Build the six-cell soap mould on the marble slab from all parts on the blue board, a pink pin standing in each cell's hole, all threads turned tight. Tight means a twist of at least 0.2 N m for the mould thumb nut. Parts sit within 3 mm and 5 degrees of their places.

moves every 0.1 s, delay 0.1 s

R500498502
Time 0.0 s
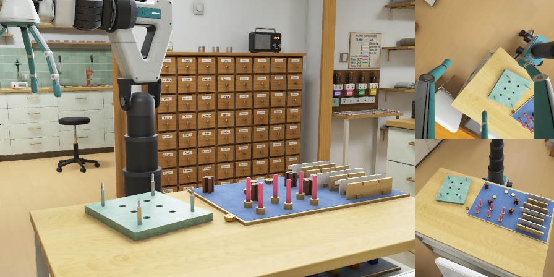C509 R396516516500600500581500559175t500404700i583548700m417548700e328455577

R500499502t500506500i495497500m505497500
R500500502t500512500i490494500m510494500
Rt500512500i490494500m510494500
R501500501t500511500i491495500m509495500
Rt500511500i490495500m510495500
Rt500511500i491495500m509495500
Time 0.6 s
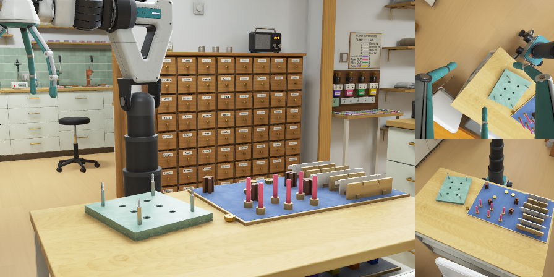C509 R396516516500600500581500559152t500418700i571541700m429541700e328455577

Rt500511500i491495500m509495500
Rt500511500i491494500m509494500
Rt500511500i491494500m509494500
R500498502t500511500i490494500m510494500
R501497503t500511500i490495500m510495500
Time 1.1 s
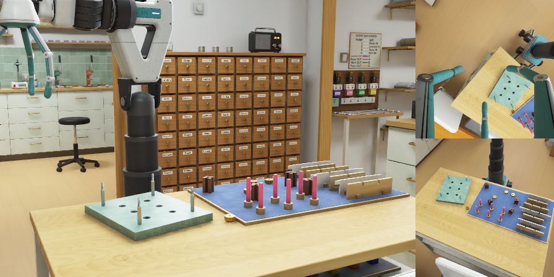C509 R396516516500600500581500559116t500437700i556532700m444532700e328455577

R501497504t500511500i490495500m510495500
Rt500512500i490494500m510494500
Rt500512500i490494500m510494500
Rt500512500i490494500m510494500
Rt500512500i490494500m510494500
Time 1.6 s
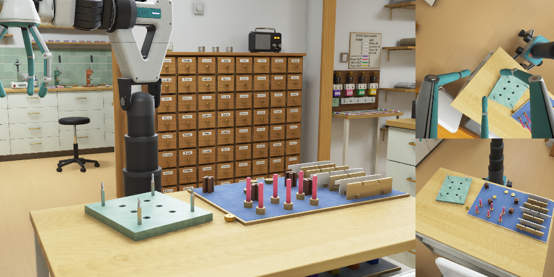C509 R396516517500600500581500559079t500456700i540523700m460523700e328455577

Rt500512500i489494500m511494500
Rt500506500i490494500m510494500 B500501500
Rt500504500i495497500m505497500 B501507500
Rt500504499i497498499m503498499 B502518500
Rt500501500i499499500m501499500 B503530500
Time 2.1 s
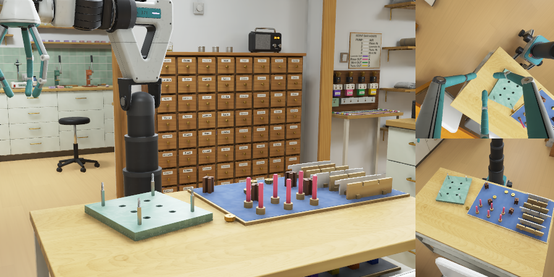C509 R396516517500600500581500559047t500470700i526515700m474515700e328455577

B503541500
B504550500
B505558500
B506563500
B507566500
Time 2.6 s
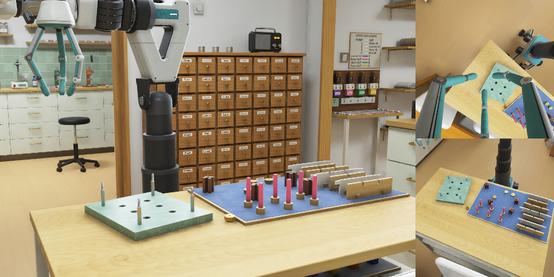C509 R416516529500600500581500559044t500472700i525514700m475514700e348455588

B507567500
B506567500
B506565500
B506561500
B505555500
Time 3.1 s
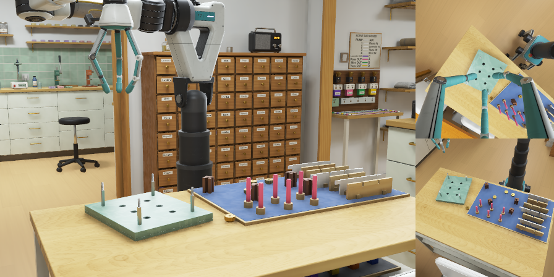C509 R447515547500600500580500559044t500472700i525514700m475514700e378455607

B504547500
B504538500
B503528500
B501516500
hold
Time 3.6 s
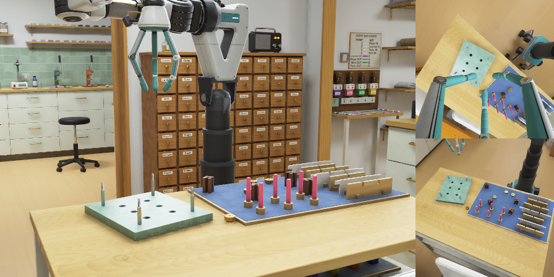C509 R467515559500600500581500559044t500472700i525514700m475514700e397455619

hold
hold
hold
hold
hold
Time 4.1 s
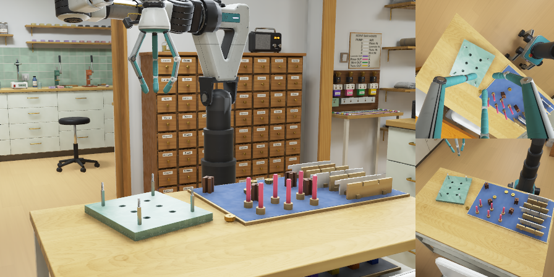C509 R466516559500600501581500559044t500472700i525514700m475514700e398455620

hold
hold
hold
hold
R500500502
R500506502e499505502
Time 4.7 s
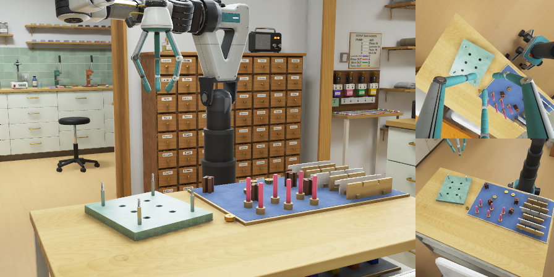C509 R467516560500600500581500559044t500472700i525514700m475514700e399455620

R500515502e499509502
R500522501e500512502
R501519501e500511502
R501516501e500509502
R501511502e500506502
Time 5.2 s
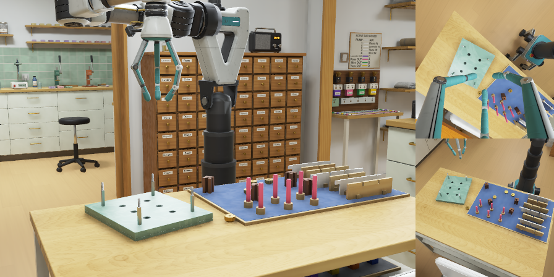C509 R467522560500600501581500559044t500472700i525514700m475514700e398458620

R500507502e500503503
R500502502e500501503
hold
hold
hold
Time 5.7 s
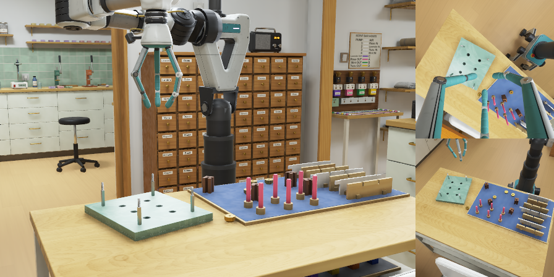C509 R467526560500600500581500559044t500472700i525514700m475514700e398460620

hold
R504504505500498500500
R508510508500496500500
R517522515500492500500
R524533520500489500500
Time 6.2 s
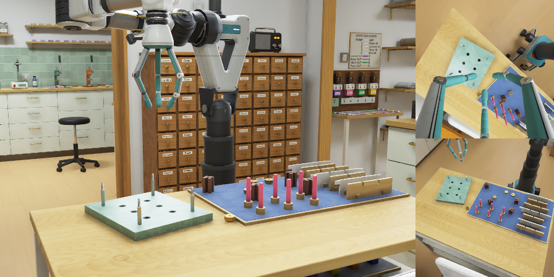C509 R468527560500600500579500561044t500472700i525514700m475514700e398460620

R532544527500485500500
R537552531500482500500
R540556533500478500500
R539558534500476500500
R538558533500477499500
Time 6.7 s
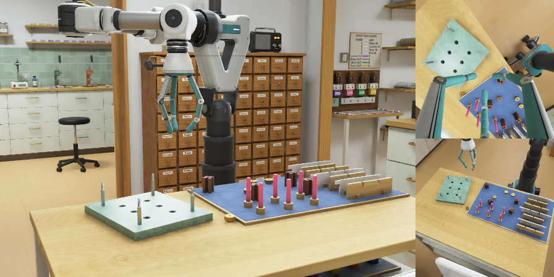C509 R481547571499600500563500578044t500472700i525514700m475514700e402468616

R536557531499481499500
R530552526499488499500
R523546520e513529494
R513535512
R506524506
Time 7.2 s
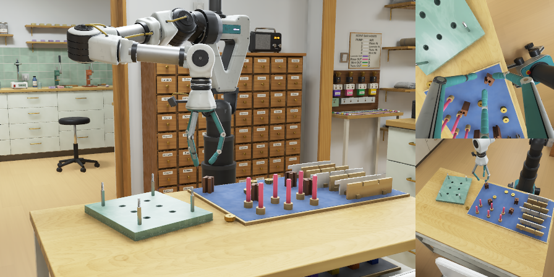C509 R496571583500600500542500591044t500472700i525514700m475514700e409486610

R501513502
R500506501
hold
hold
hold
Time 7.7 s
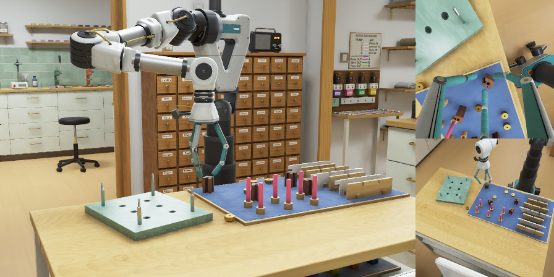C509 R497578584500600500542500591044t500472700i525514700m475514700e411489610

R504500502500499500500
R507504503
R507510503
R505515503500499500500
R503516503
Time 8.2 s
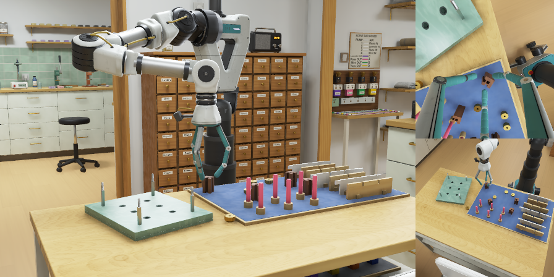C509 R499580585500600500541500591044t500472700i525514700m475514700e412491609

R502513502
R501508501
R500504501
hold
hold
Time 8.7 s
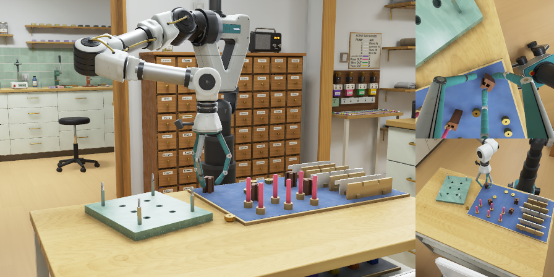C509 R499585585500600500540500592044t500472700i525514700m475514700e413494609

hold
Rt500504500i497499500m503499500
Rt500509500i492496500m508496500
Rt500513500i489494500m511494500
Rt500513500i489494500m511494500
Rt500501499i498499499m502499499
Rt500501498i493497497m507497497
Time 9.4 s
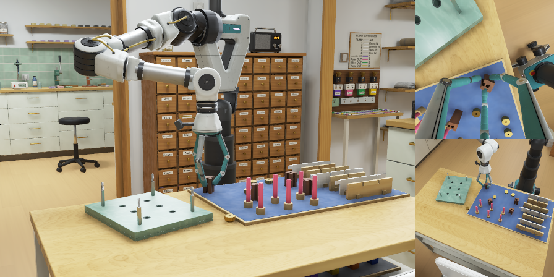C509 R499585585500600500540500592023t500485700i517509701m483509701e413494610

Rt500504496i488494494m512495494
Rt500507497i487494495m513494495
Rt500507498i485494495m515494495
Rm513495496
hold
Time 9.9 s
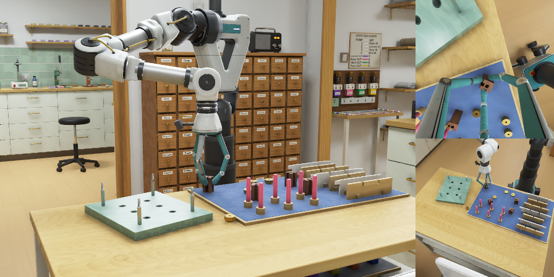C509 R499585585500600500540500592017t500488697i516507699m485506698e413494610

R500494502i485493495m511498497
R500487502
R500477501m511498497
R501470501i485496495
R501470501
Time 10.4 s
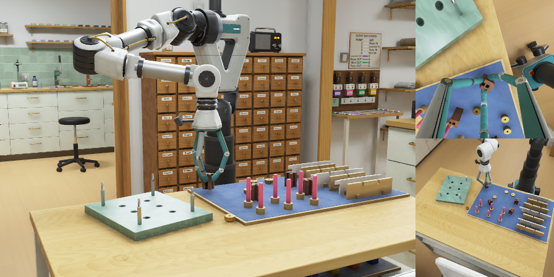C509 R499582585500600500540500592014t500490697i516505698m487505698e412493609

R501476502
R500485502m511497497
R500491501
Ri486497496
hold
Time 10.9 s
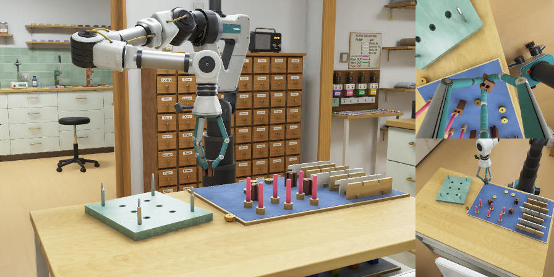C509 R499573585500600500540500592013t500491696i515505698m487505698e411489609

hold
R495497498500502500500t500502500
R487493495501505500500i486496496
R473487488501509499500
R460482481502513499500m512498496
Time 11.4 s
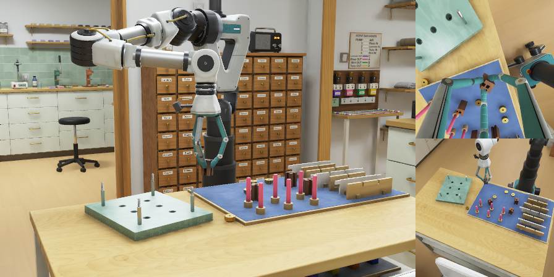C509 R498572584500600501542499591013t500491697i514506698m487505698e410487609

R446477474503519498500i486495495
R438474471505524497500
R435474470505525496500t500499500i490499497m507501498
R438478471504523496500
R449489476502516497500i488499497m507500498
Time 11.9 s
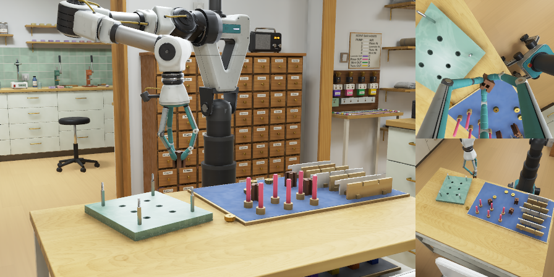C509 R475563573504600505566493575014t500490697i516505699m487506698e399463619

R463500483i489499497m508498498
R479510492m508497498
R491514497500500501500
R498511500i490500497
hold
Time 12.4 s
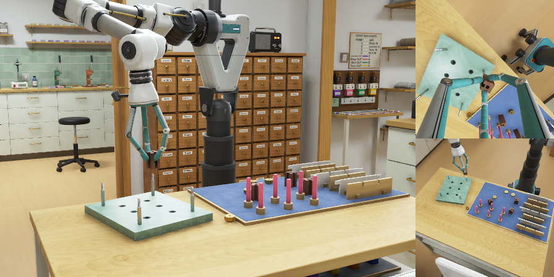C509 R460564566508599507576490565016t500489697i515506699m485507699e397454624

R501501502m508496497
Ri491500498
hold
hold
R500501503498504501500
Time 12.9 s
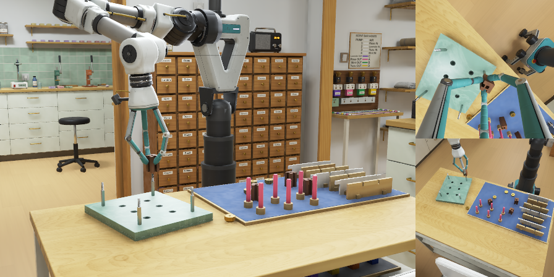C509 R460566566507600507576490565016t500489697i514506699m485507699e397455623

R500503504497507501500
R499506504
R500508503
R500512502
R500516501m508496497
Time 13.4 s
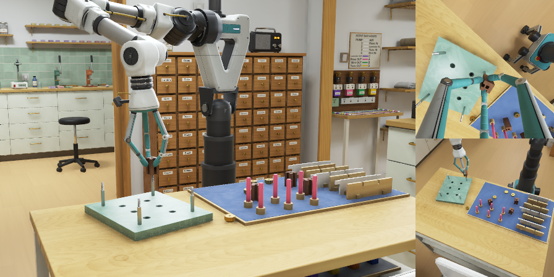C509 R460568567507600504580492560016t500489697i514506699m485507699e397454623

R500520501
R500523501i491501498
R500524501
R501523501
R501519502
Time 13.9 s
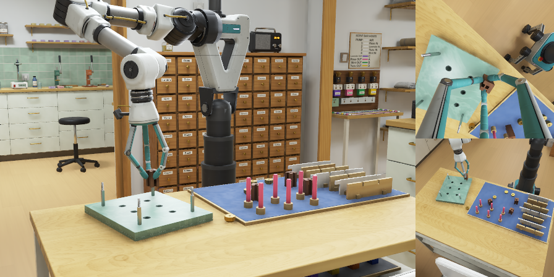C509 R459577566507600504579492560016t500489697i514506699m485507699e398459621

R500513502499501500500
R500507502
hold
R501500501m509496497
hold
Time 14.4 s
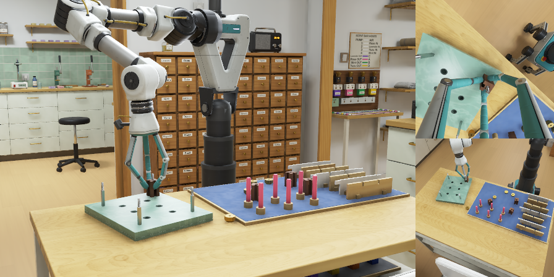C509 R459583566507600503580493560016t500489697i514506699m485507699e399462620

hold
Rt500502499i490500497m510495497
Rt500503499i488499497m511494496
Ri491499497m509495497
R500499499t500501500i497500499m503498499
R500499497t500499500i501500500m499500500
R500499497t500498500i501501500m498501500
Rt500497500i501501500
R500498499t500497500i501502500m496500500
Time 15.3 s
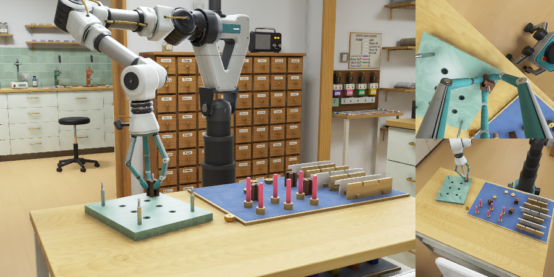C509 R459583566507600503580492560018t500488697i517506699m486508698e399463620

R500496500t500493501i504504500m492502501
R500490500500500500500t500488501i508507500m486506501
R501482500t500488502i507506501m484507502
R503474501i504503501m494504501
R509470502t500497501m501500500
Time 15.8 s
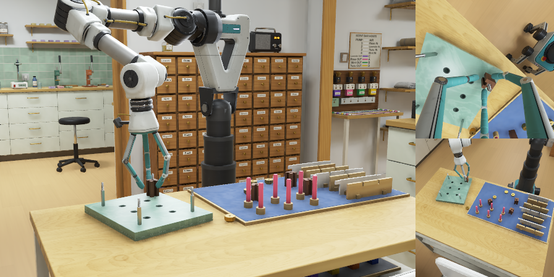C509 R459581565507600503580492560042t500475698i524513699m474514699e398461620

R525473503m504499500
R543479503500502500500t500499500
R560487504500515501500
R570492503499530503500
R577495504499537503500
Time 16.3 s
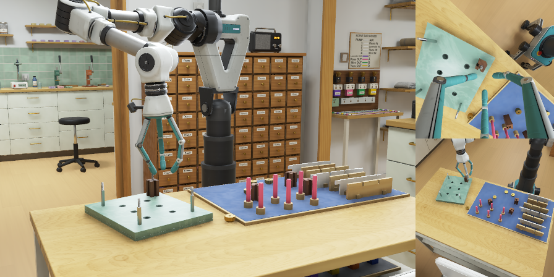C509 R472571566507600503583493556044t500472699i525514700m475514700e400465618

R580496504499537503500e545570468
R581498503500537503500e556567467
R581499503500538503500
R578502504500535503500
R573504504500530503500
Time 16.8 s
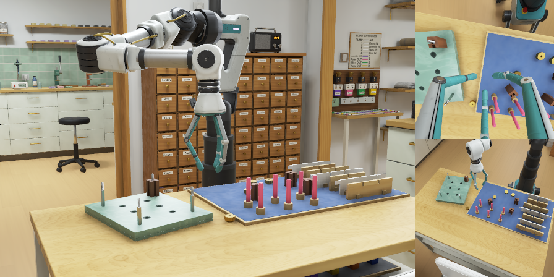C509 R506570566503600500600497503044t500472699i525514700m475514700e420496604

R560509504500519502500
R547514503
R527518502499503500500
R512517502
R502512502
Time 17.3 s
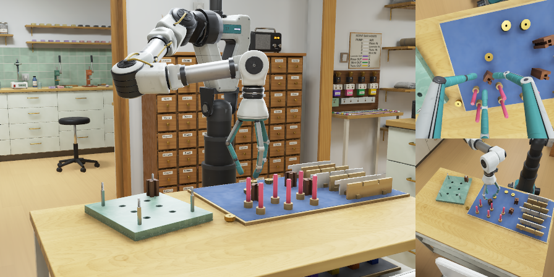C509 R531575567499600500597501475044t500472699i525514700m475514700e445511598

R500506501
hold
hold
hold
R499502501
R499505500
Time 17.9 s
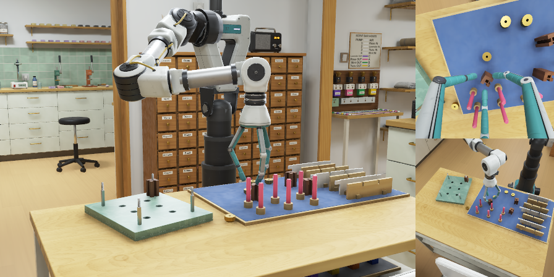C509 R532578567500600500597500475044t500472699i525514700m475514700e445512598

R499511500
R500515501
R500515501
R500511501
R500506501
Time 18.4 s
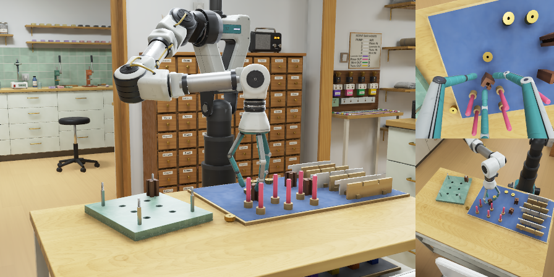C509 R531584567500600500597500475044t500472699i525514700m475514700e445514599

hold
hold
R501499501
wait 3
Rt500502500i497499500m503498500
Rt500508500i492496500m508496500
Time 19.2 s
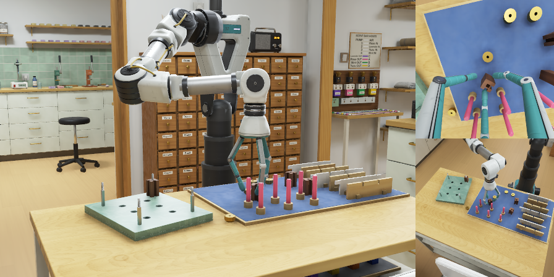C509 R531586567500600500597500475044t500472699i525514700m475514700e446515599

Rt500511500i489494500m511494500
Rt500511500i489494500m511494500
Rt500503500i498499499m502499499
Rt500501499i494498497m506497497
Rt500503498i489495495m511495495
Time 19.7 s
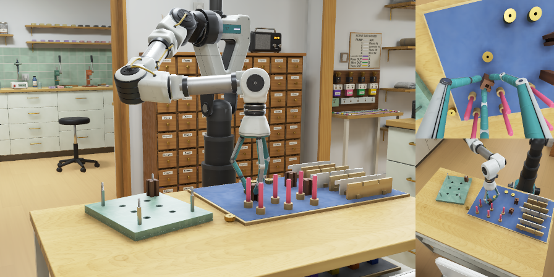C509 R531585567500600500597500475024t500484699i517509700m483509700e446515599

Rt500507497i486493495m514493495
hold
Rt500505499i485495496m514495496
R500498502t500505499
R500494502i485495496
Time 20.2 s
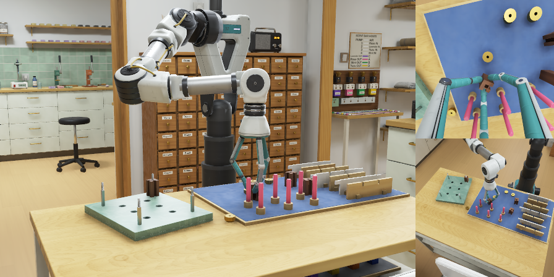C509 R531586567500600500597500475017t500487697i515506699m486505698e446515599

R500488501
R500477501i485494495
R500470501
R500470501
R500476501
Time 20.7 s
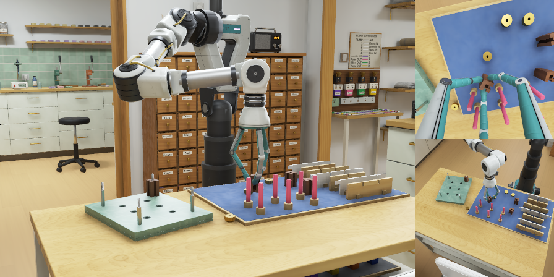C509 R531578567500600499597500475017t500487697i515506699m486505698e445513598

R500485502501500500500
R500491501
hold
hold
R501499502
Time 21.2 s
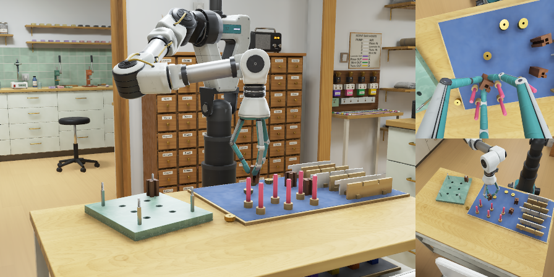C509 R531573567500600500597500475017t500487697i515506699m486505698e445510597

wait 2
R495498500500499500500
R487496498500497500500
R473494495500494499500
R460492492500490499500
R446489489500487499500
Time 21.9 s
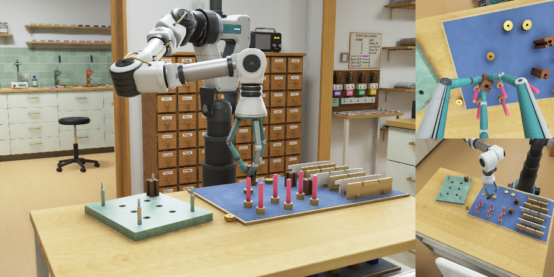C509 R527572566500600500598500478017t500487697i515506699m486505698e442509598

R437488486500484499500
R431486485500483499500
R430486485500483499500
R430486485501483499500
R430486485501483499500
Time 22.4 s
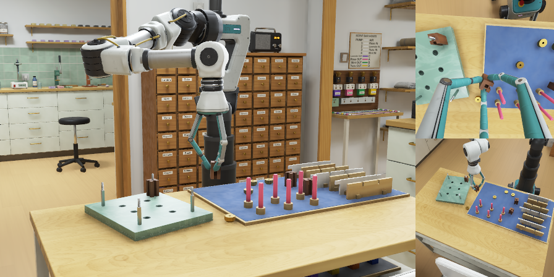C509 R500568560502600501600498501017t500487697i515506699m486505698e419494604

R430486484501483499500
R430486484501483499500
R430486484501482499500
R430487485501480499500
R429487484501475498500
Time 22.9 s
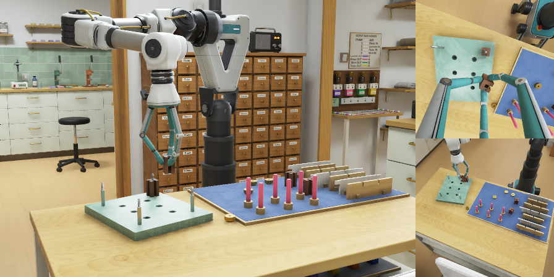C509 R470563552504600503596496527017t500487697i515506699m486505698e403472614

R430489485501473498500
R433492484501479499500
R438496486500488500500
R452504490
R467510494
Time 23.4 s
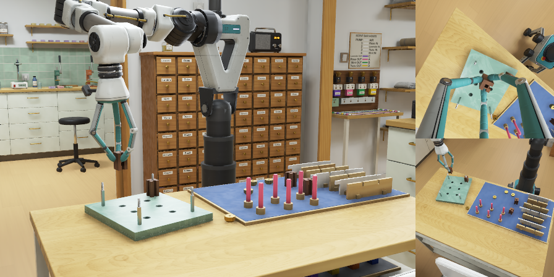C509 R440559545505600506583493556017t500487697i515506699m486505698e398459621

R483515498
R493515500
R499510501
R501504502
hold
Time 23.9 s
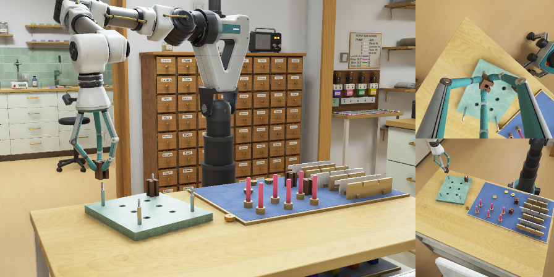C509 R431565543504600506582493557017t500487697i515506699m486505698e398459621

Ri485493494m511496497
hold
hold
R500502501499499500500i486496495m512495496
R500506501499499501500
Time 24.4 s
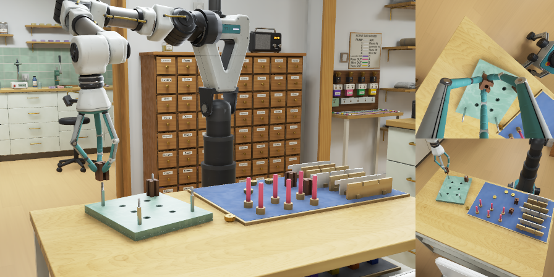C509 R431566543504600506582493557016t500487697i515504698m486505699e398459621

R500511501i485496495
R501514501m512494496
R501519501i485497495
R501524502
R500527502
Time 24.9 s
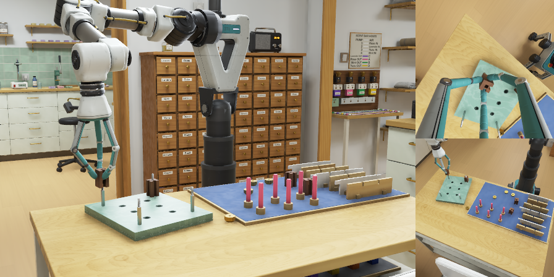C509 R431571543503600505582494557016t500487697i515504698m485505699e399461620

R500527501
R501522502
R501515501499500500500
R501508502
R500503502
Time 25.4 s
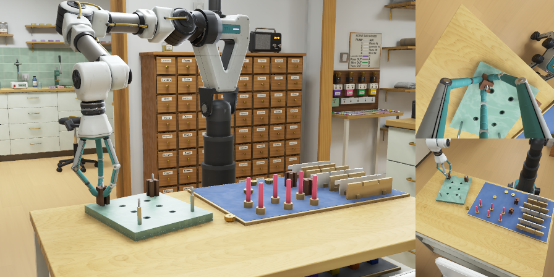C509 R431582543503600505582494557016t500487697i515505698m485505699e400467618

Ri485497495
R500500501
hold
hold
R500500499t500503499i488498497m509495497
R500499497t500501500i496499499m503498499
